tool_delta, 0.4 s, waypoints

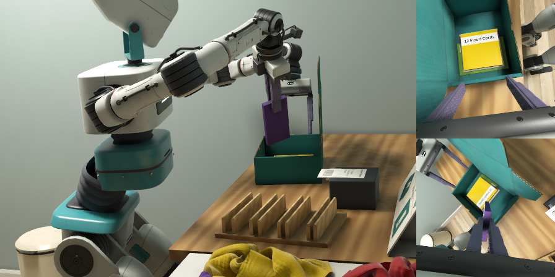R 155 321 1718, 6 89 46, 34 41 -85, 13. L 232 463 1996, -6 94 -35, -98 0 18, 100. Base. Camera 552, -2 23 97, 100 8 0

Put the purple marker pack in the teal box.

R546449561509504531487 L496501509500498500500 B500500500
